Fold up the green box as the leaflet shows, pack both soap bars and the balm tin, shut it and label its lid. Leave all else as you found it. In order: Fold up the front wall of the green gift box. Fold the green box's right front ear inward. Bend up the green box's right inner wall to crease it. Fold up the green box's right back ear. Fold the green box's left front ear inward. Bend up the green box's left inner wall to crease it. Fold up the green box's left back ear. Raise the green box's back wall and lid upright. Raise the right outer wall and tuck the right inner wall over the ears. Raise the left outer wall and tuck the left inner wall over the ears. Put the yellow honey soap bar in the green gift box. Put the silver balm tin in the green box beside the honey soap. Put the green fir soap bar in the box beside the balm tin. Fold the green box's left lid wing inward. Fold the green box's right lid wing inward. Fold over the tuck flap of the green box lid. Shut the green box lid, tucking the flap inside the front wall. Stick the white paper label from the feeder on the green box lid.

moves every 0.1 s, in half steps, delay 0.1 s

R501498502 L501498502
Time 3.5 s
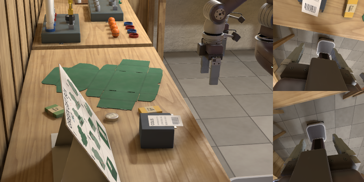C525 R586647676500600500487500599094e631542699 L562642589500600501486499599094e622551604

B503500498
B512498493
R500500500 B524496485
B535494478
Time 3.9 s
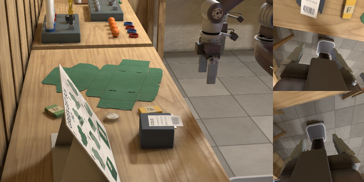C525 R582646678500600500489500599094e627542700 L557642592499600501489499599094e615551606

B544493473
B552491468
B557490464
B560490462
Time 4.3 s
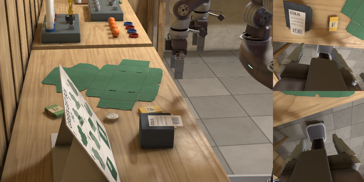C525 R563647686500600500498500600094e613542704 L531642602500600501497499600094e595551610

B561490462
B560489463
B555490466
B549492469
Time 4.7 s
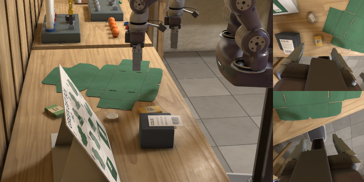C525 R539647700500600500509500600094e591542712 L497643621500600501508499600094e563551621

B541493474
B531495481
B520497488
B509499494
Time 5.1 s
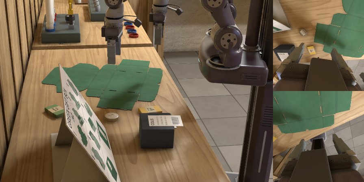C525 R525647711500600499516500599094e576542720 L477642635500600501516499599094e539551632

hold
hold
hold
hold
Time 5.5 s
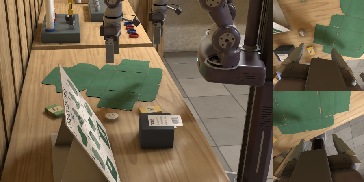C525 R525647711500600500517500599094e575542720 L478642635500600501516499599094e538551632

hold
hold
hold
hold
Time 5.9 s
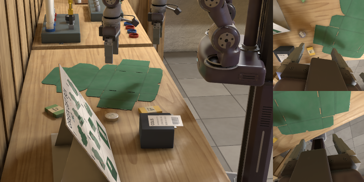C525 R525647711500600500517500599094e575542720 L477642635500600501516499599094e538551632

R503500500
Re492494499 L500500500e494496499
Re485488497 Le490488500
Re482484497 L501500502e488484502
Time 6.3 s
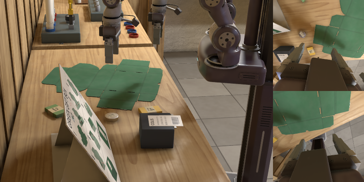C525 R525647711500600500517500599094e574542720 L477642635500600501516499599094e538551632

Re479482496 Le487482500
R503500500e476480496 Le486478501
Re472478494 Le484476500
Re471478496 Le484478500
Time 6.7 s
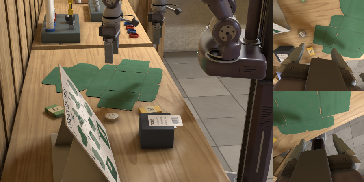C525 R525647711500600500517500599094e568537719 L477642635500600501516499599094e534545632

Re473478496 Le484480500
R503498500e476480496 Le484480500
Re476482496 Le484480500
Re476482496 Le484482500
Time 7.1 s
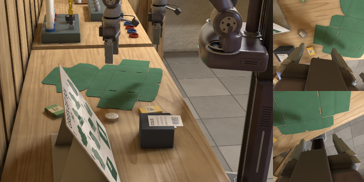C525 R525647711500600500517500599094e563532718 L477643635500600501516499599094e531541632

R503496500e476484496 Le486482501
Re476484496 L503496500e486484501
Re479488496 Le487486500
Re486492499 Le492490499
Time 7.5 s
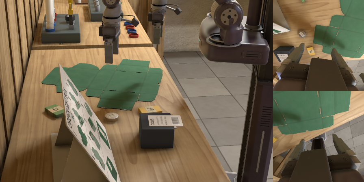C525 R525647711500600500517500599094e559529717 L477642635500600501516499599094e529538633

hold
hold
R499516486500466500500 L495520538505534503500
R495536468502430499500 L487542575511568507500
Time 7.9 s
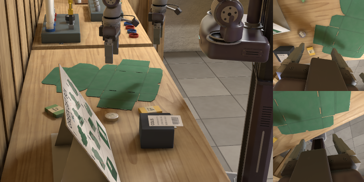C525 R525648711500600500513500599094e557528717 L477643636499600501519499598094e527536633

R493544462502418496500 L481552588512580508500
R493544462502418496500 L484554588513582510500
R493542462502420499500 L487552588513582510500
R494542461500420500500 L487550588513582510500
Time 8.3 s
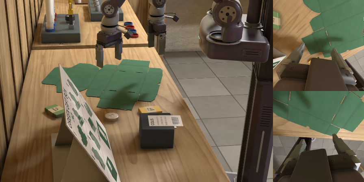C525 R522659701502600503447499585094e548538708 L472656657498599512577494564094e520547642

R495542463500420497500 L487550588514580511500
R493542462500418497500 L487552588514580511500
R491542464502418499500 L485552587513582510500
R491548461502426499500 L487554585512576508500
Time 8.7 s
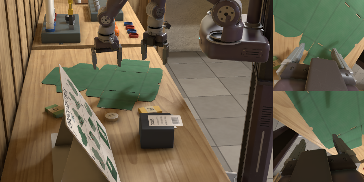C525 R520668694502600505410500544094e544545702 L470667674500598521599496515094e515557648

R490568449500454500500 L496574578511550507500
R490584444498482501500 L506590565505522503500
R493574462 L506576539
R497552487 L504550515
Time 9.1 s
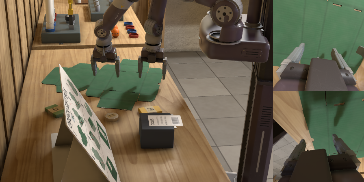C525 R518685682501600506401500515094e537562690 L469685689505597525599499484094e511578658

R500534500 L503534503503500503500
R501526502 L501526502
R501514502 L503516500
R501504502500500500500
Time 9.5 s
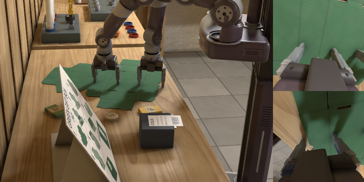C525 R517691682500600506401499516094e536567689 L469691690504597526599501484094e510583658

hold
hold
R497498503501500504500 L503512500
R493494503502500509500 L503520500
